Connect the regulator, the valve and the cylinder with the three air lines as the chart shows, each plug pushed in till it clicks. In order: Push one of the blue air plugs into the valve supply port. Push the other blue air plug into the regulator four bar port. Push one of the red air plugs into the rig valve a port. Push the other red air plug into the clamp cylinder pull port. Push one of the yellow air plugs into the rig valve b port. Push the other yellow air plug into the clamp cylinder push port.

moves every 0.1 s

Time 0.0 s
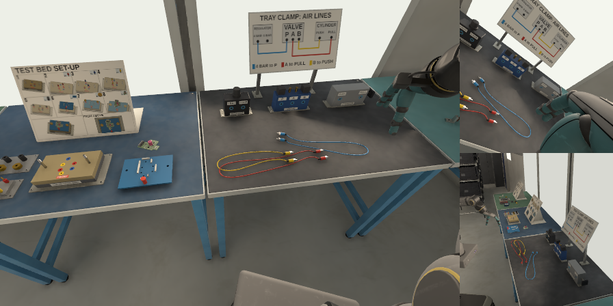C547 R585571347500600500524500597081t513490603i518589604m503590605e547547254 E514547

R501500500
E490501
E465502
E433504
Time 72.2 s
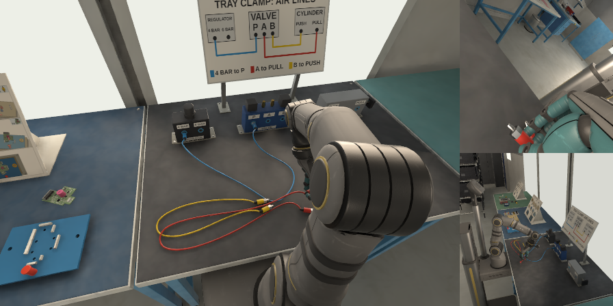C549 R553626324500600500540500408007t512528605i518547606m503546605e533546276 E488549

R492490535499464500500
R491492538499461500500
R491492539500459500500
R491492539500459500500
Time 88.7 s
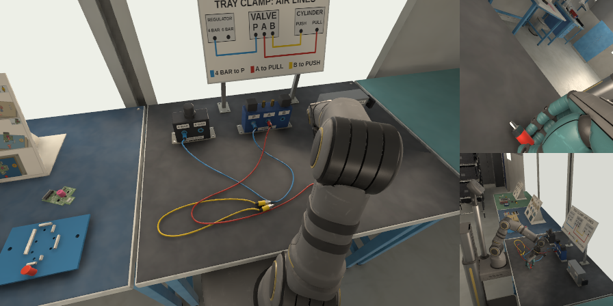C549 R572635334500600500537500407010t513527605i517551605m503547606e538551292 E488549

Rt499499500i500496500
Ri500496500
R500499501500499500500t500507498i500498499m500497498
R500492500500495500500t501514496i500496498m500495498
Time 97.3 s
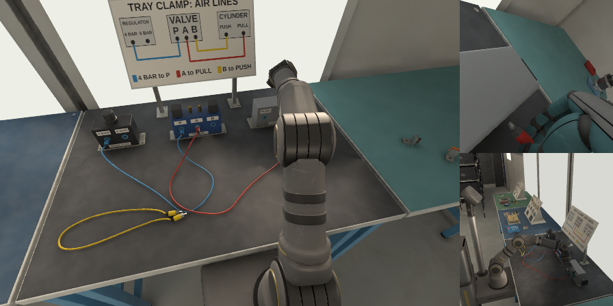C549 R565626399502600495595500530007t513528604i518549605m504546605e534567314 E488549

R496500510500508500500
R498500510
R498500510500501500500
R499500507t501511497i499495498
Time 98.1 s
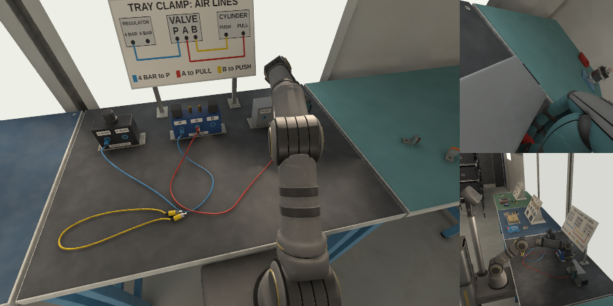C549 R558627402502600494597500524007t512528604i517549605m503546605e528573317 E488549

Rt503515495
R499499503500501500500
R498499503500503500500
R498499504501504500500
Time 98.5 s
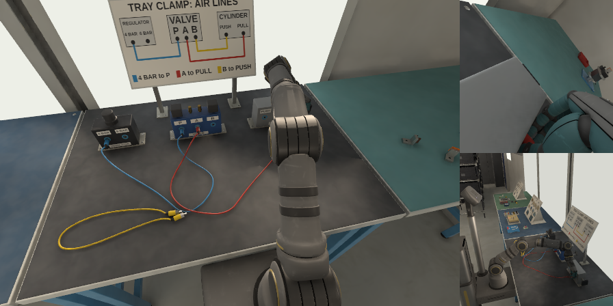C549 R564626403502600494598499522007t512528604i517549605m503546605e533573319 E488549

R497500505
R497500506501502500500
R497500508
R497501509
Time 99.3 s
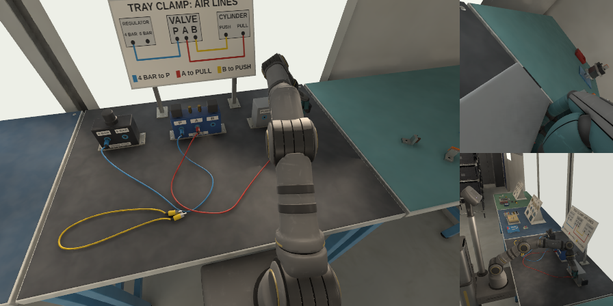C549 R559624404502600494599499517006t511530604i517549605m502548606e528575322 E488549

R496500503
R497500503
R497500503
hold
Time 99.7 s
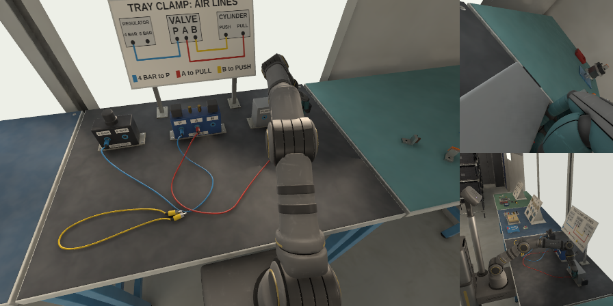C549 R559624404502600494598499517006t512530604i517549605m503548606e528574321 E488549

hold
hold
R497500502t502507498i500495499m500495498
R497500501t499500500i500499500m500499500
R497500500t500499500i500501500m500501500
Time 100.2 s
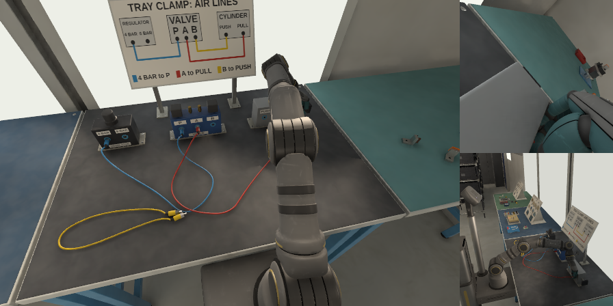C549 R557627403502600495598499519008t512529604i517551606m502549607e527577320 E488549

R498500499t500498500i500501499m501501499
Rt500497500i500501499m501502499
R499499499t500497500i500502499m500502499
R500490496t501492500i500508500m500510499
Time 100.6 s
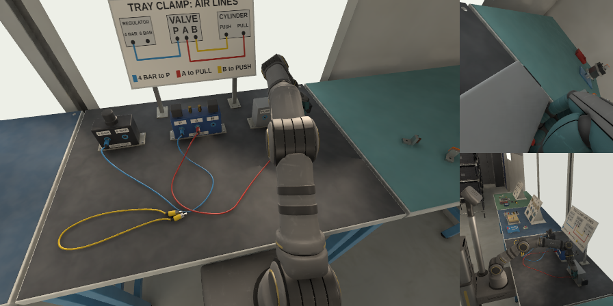C549 R563626404502600495598499519015t512526604i518554605m503553606e533575321 E488549

R502481490500499500500t501492500i500510500m500511499
R506478476500495501500t501493500i500507500m501508499
R507481463500489501500i500501500m500502500
R497488451501482501500m500499500
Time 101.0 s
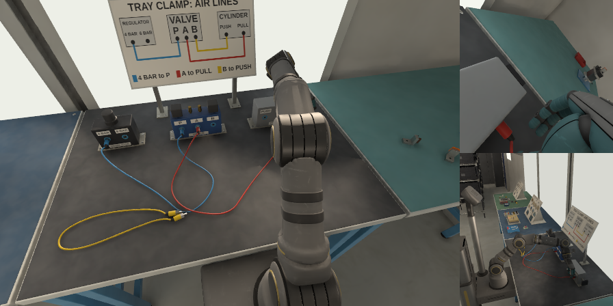C549 R558621395502600495597500526030t513519604i518561605m503562605e528568312 E488549

R482494447501477501500
R463498450501474502500
R448501456500473502500
R440503460499473502500
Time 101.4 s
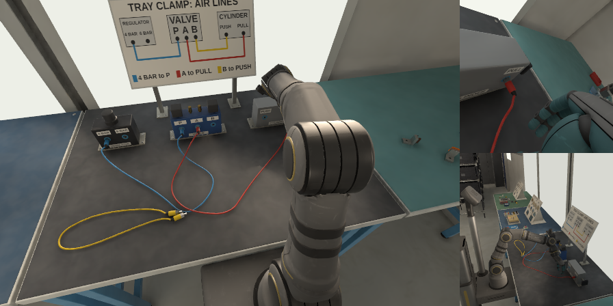C549 R553619382501600498586500551030t513518604i518561605m503561605e533553293 E488549

R436503463499474501500
R435503464499474501500
R435503464499474501500
R435503464499473501500
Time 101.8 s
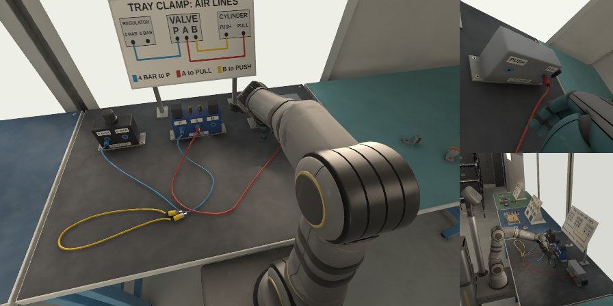C549 R532620370501600498568501574030t513518604i518561605m503561605e534549279 E488549

R435503464500473501500
R435503465500473501500
R435503465500474501500
R435503465499474501500
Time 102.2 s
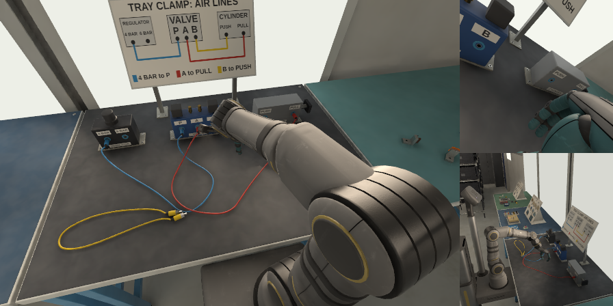C549 R511621359502600499543500590030t513518604i518561605m503561605e536548269 E488549

R435502465500474501500
R435502464500473502500
R435502464500473502500
R435503465500473501500
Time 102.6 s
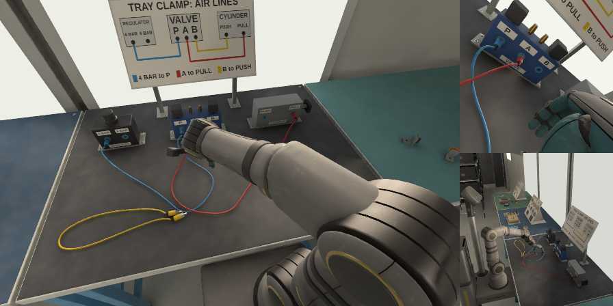C549 R490622347501600500515500599030t513518604i518561605m503561605e537549265 E488549

R435503465500473501500
R435503465500473501500
R435502465500473501500
R435502465500473501500
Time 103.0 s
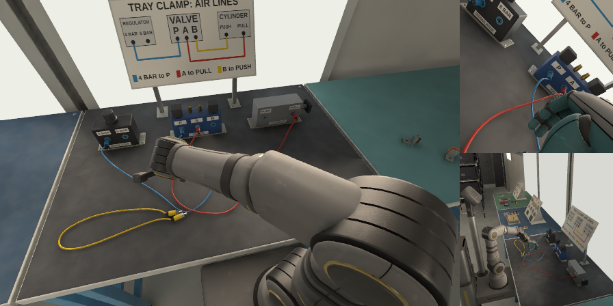C549 R469623336501600500486500599030t513518604i518561605m503561605e535548266 E488549

R436503465500474501500
R438502466500475501500
R443502469500476501500
R455502475500481501500
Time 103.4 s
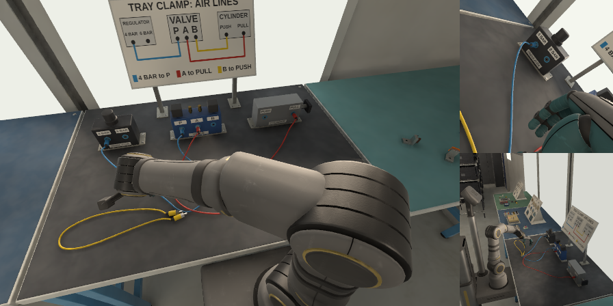C549 R450624325501600501459500591030t513518604i518561605m503561605e530549271 E488549

R468501483500486501500
R480500489500491501500
R486500493499494500500
R489500494499495500500
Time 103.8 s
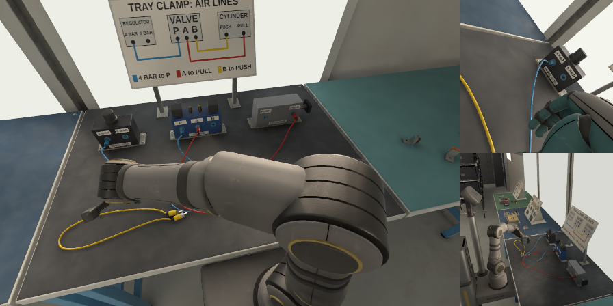C549 R443624321500600500450500587030t513518604i518561605m503561605e527549273 E488549

R490500495500496500500
R493500497
hold
hold
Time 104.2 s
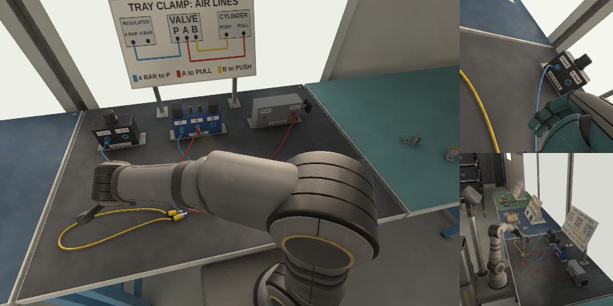C549 R440624320500600501447500585030t513518604i518561605m503561605e526550274 E488549

hold
hold
B500495500
B499483500
B498468500
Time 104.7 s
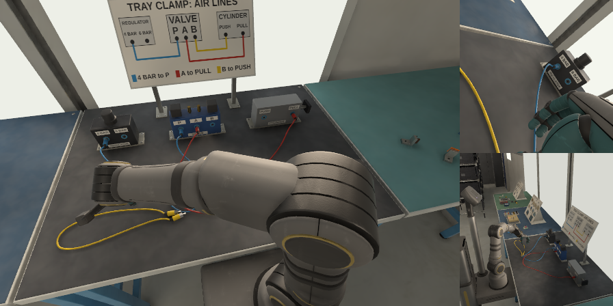C549 R442624320500600501447500585030t513518604i518561605m503561605e528549274 E488549

B497459500
B498461500
B499473500
hold
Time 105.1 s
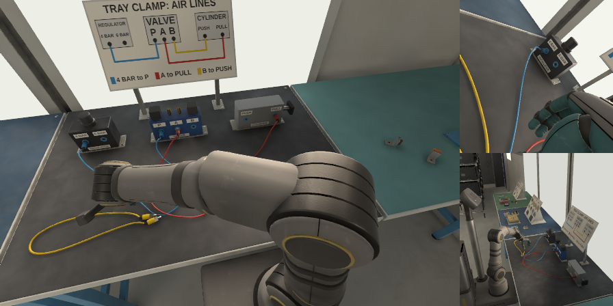C549 R438622323500600501448499585030t513518604i518561605m503561605e523547277 E488549

hold
hold
hold
hold
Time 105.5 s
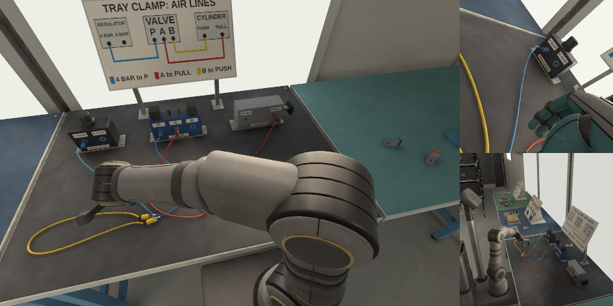C549 R436621319500600501447499585030t513518604i518561605m503561605e522547273 E488549

hold
R492511497t500497500i500502500m500502500
R484522495t500493500i500507500m500506500
R481531493499499500500
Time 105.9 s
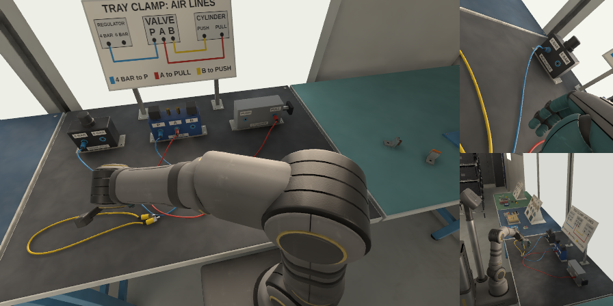C549 R434624318500600501447500585035t513516604i518563605m503563605e519548275 E488549

R483532494m500504500
R490528495499500501500
R496522496500502501500
R502513493500505501500
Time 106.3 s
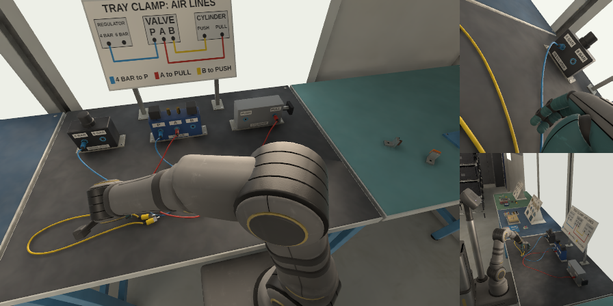C549 R430633316500600500447500585043t513512604i518567605m503567605e514550279 E488549

R506506488500508500500
R509502484500511500500
R511500482500512500500
R511499482500513500500
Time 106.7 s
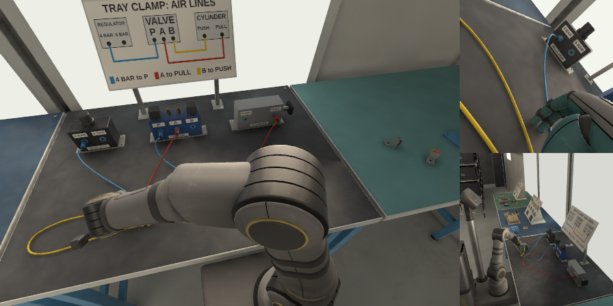C549 R432635311500600500456500590043t513512604i518567605m503567605e513549277 E488549

R511499482500513500500
R510500482500513500500
R510499482500512500500
R510497483500512500500
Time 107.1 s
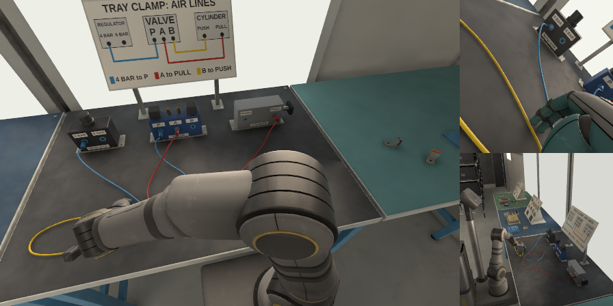C549 R435635306500600500469500595043t513512604i518567605m503567605e514549275 E488549

R510493484500511500500
R509482490
R510471497500501499500
R519469506500493499500
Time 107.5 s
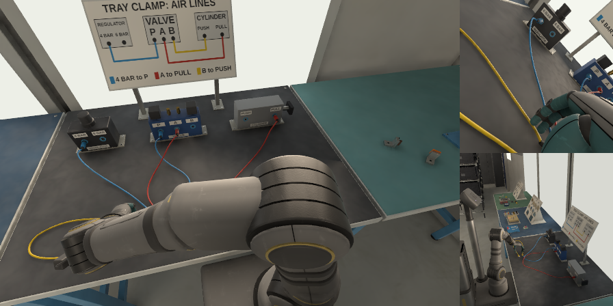C549 R438631302500600500478499597043t513512604i518567605m503567605e517548273 E488549

R528474513499486500500
R531483515500484500500
R527488514500486500500
R518493509500491500500
